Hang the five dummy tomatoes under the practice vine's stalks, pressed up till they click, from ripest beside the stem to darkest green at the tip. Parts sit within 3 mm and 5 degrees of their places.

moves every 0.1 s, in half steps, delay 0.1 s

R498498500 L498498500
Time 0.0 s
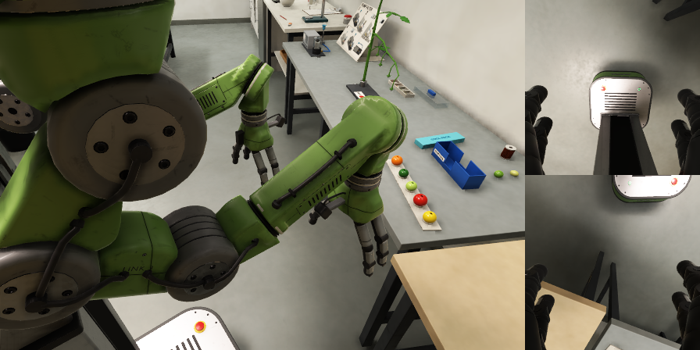C539 R539620346500600500443500582126t518426647i518574647m482574647r482426647e476585313 L494625407500600500557500418126t518574647i518426647m482426647r482574647e422585392

B502502499
L498500500 B506506495
B513512489
R499500504 B519519484
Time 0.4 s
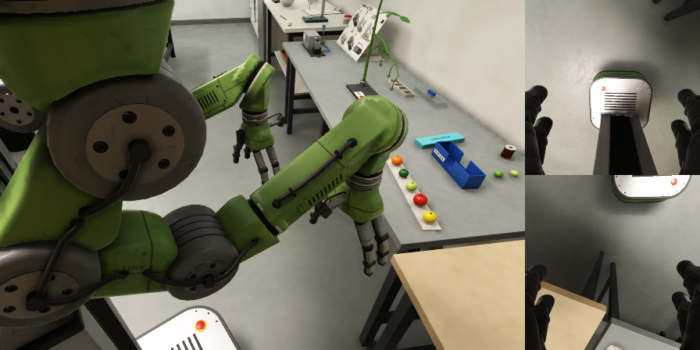C539 R540620346500600500444500583126t518426647i518574647m482574647r482426647e476585314 L495625407500600500556500417126t518574647i518426647m482426647r482574647e422585394

B526526479
L500502508 B532531474
B537536470
B541540466
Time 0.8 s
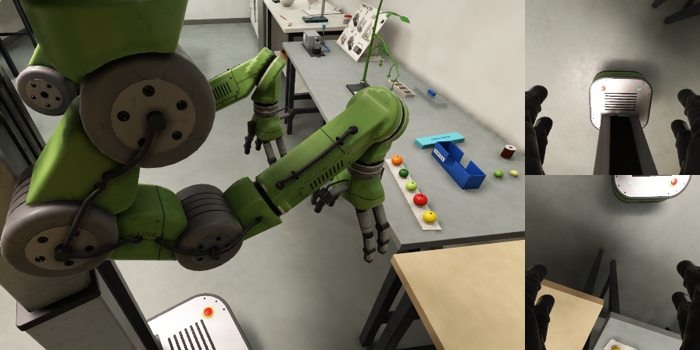C539 R543620355500600500450500586126t518426647i518574647m482574647r482426647e477585325 L503625419500600500550500414126t518574647i518426647m482426647r482574647e428585408

B546543463
B549545460
B551547459
B553549457
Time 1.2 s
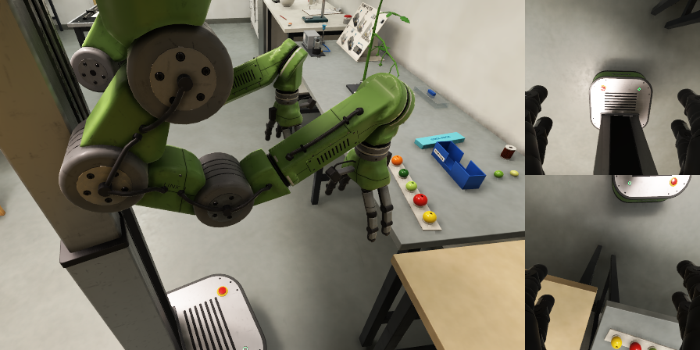C539 R550620368500600500459500591126t518426647i518574647m482574647r482426647e481585344 L517625436500600500541500409126t518574647i518426647m482426647r482574647e441585432

B554550457
B553550457
B552549458
B549547460
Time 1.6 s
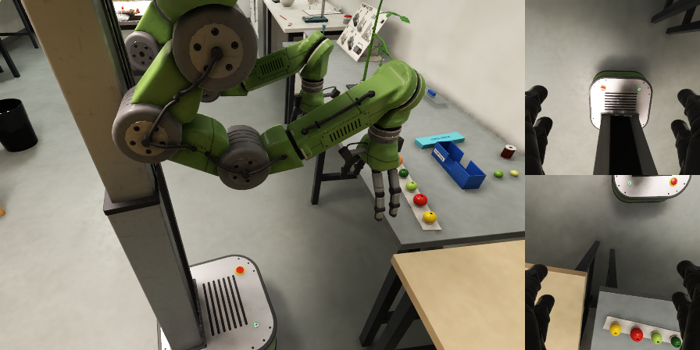C539 R561620382500600500471500596126t518426647i518574647m482574647r482426647e489585366 L536625453500600500529500404126t518574647i518426647m482426647r482574647e460585458

B546544463
B542540465
B538536469
B533531473
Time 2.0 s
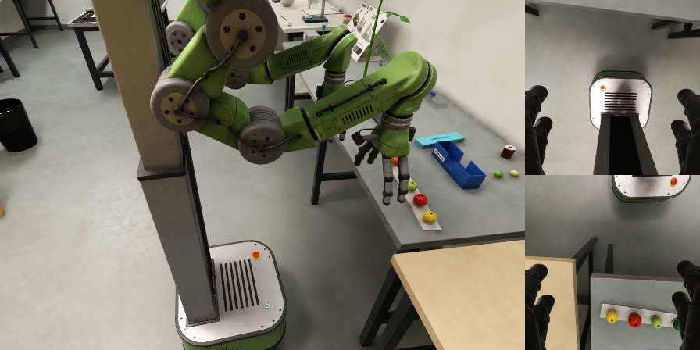C539 R570620393500600500482500598126t518426647i518574647m482574647r482426647e497585385 L554626466500600500518500402126t518574647i518426647m482426647r482574647e479585480

B527526478
B521520483
B514514488
B508508493
